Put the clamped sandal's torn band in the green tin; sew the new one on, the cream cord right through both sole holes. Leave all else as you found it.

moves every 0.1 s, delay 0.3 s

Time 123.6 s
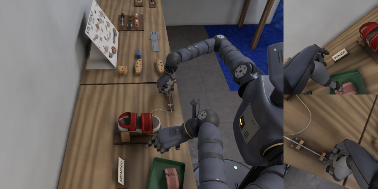C546 R535745487544590499410544502000t518538606i520551608m507545563r490543556l478542551e603694532 L520700371483598499598517506071t515513623i515396624m506457574r490460566l478461560e552664292

hold
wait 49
Rt502505498i500494495
Rt501501500i500498499
Rt500499500i501501500
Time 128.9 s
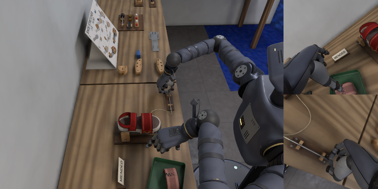C546 R535745487544590500410544503000t518538606i520551608m507545563r490543556l478542551e603695532 L520700371483598499598517506071t515513623i515396624m506457574r490460566l478461560e552664292

Rt500497500i501502500
Rt500496500i500504500
Rt500494500i500507500m500500501r500500501l500500501
Rt499488501i498515500m500499505r500499502l501498503
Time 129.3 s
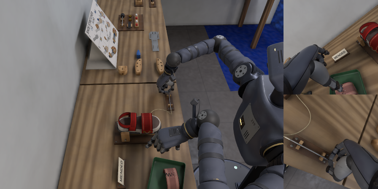C546 R535745487544590500410544503000t518538607i520552609m507545563r490543556l478542551e603695532 L520700371483598499598517506071t515513623i515396624m506457574r490460566l478461560e552664292

Rt498481502i497521499m500498507r500498506l501497504
Rt497483509i496524509m500498508r500499504l500499504
Rt498482515i497525517m499500506l500500503
Rt500474514i499526514r500500502l500500503
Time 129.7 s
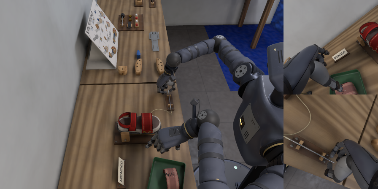C546 R535745487544590500410544503012t517527607i519564608m507544566r490542558l478541553e603695532 L520700371483598499598517506071t515513623i515396624m506457574r490460566l478461560e552664292

Rt501476506i500530506
Rt501486500i501533498m500500501r500500502
Rt500494499i501538492r500500502l501500501
Ri501542489r500500502l501500501
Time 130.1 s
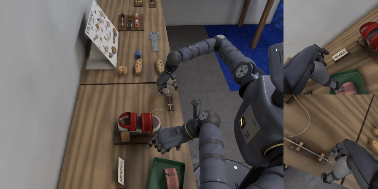C546 R534742487541591500409541503046t515498624i516575627m506544573r490541562l478540558e603694532 L521700371482598499598518506071t515513623i515396624m506457574r490460566l478461560e552664292

Ri501547487
Ri501550484r500499501l500500501
Ri501552481r500499501
Ri502554479
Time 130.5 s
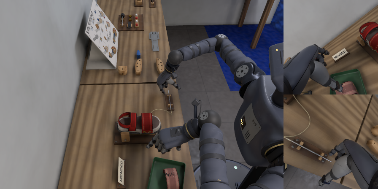C546 R535741487540591500409540503057t516488623i516577629m506544574r490541565l479539559e603693532 L521700371482598499598518506071t515513623i515396624m506457574r490460566l478461560e552664292

Ri502553477
hold
Ri501551478
hold
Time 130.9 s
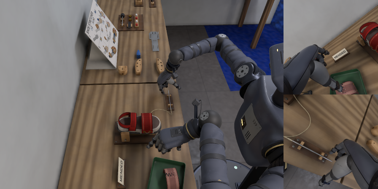C546 R535741487540592500408540503060t515488623i516583628m506544574r490540566l478539560e604693532 L521700371482598499598518506071t515513623i515396624m506457574r490460566l478461560e552664292

hold
hold
R499520503i500542479
hold
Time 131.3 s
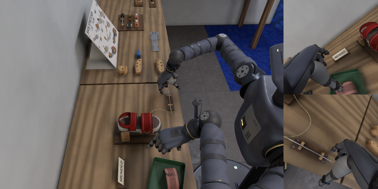C546 R535740487539592500408539503064t515488623i516590627m506544574r490540566l478539560e604692533 L521700371482598499598518506071t515513623i515396624m506457574r490460566l478461560e552664292

hold
hold
Ri503517488
Ri504506495
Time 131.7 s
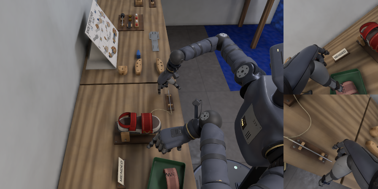C546 R535740486537593500407537502073t515488623i514609622m506544574r490540566l478539560e604692533 L521700371482598499598518506071t515513623i515396624m506457574r490460566l478461560e552664292

Ri504500500
Ri504495504
Ri505491506
Ri505488508
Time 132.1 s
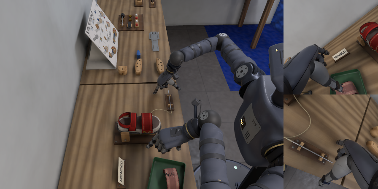C546 R535742487537593501407537502083t516488623i513627611m506544574r490540566l478539560e605692533 L521700371482598499598518506071t515513623i515396624m506457574r490460566l478461560e552664292

Ri505485509
Ri505482510
Ri504479511
R506513501i504476511
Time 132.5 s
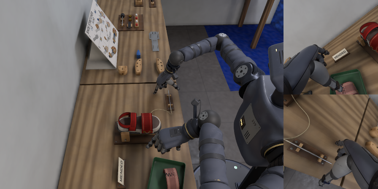C546 R533742487536593501407536503081t515488623i514624614m506544574r490540566l478539560e604692533 L520700371482598499598518506071t515513623i515396624m506457574r490460566l478461560e552664292

R507504501i504473511
R507495500i504471512
R504487497499500493500i503472509
R498478492499499499500i501485504
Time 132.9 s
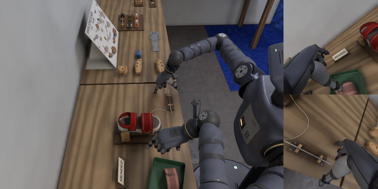C546 R533741487536593501407536503079t515488623i515620617m506544574r490540566l478539560e604692533 L520700371482598499598518506071t515513623i515396624m506457574r490460566l478461560e552664292

R492468483500498507500i497507498e488501498
R487464474500497513500i497515496
R485462470500497516500i497514496
R484462470500497516500
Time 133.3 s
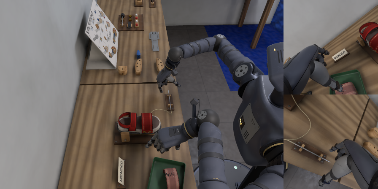C546 R534736486540592500408540502064t515488623i519590628m506544574r490540566l478539560e602693532 L520700372483598499598517506071t515513623i515396624m506457574r490460566l478461560e552664292

R485463470500497516500
R486466473499497515500
R490474479499497512500
R494484487500498508500
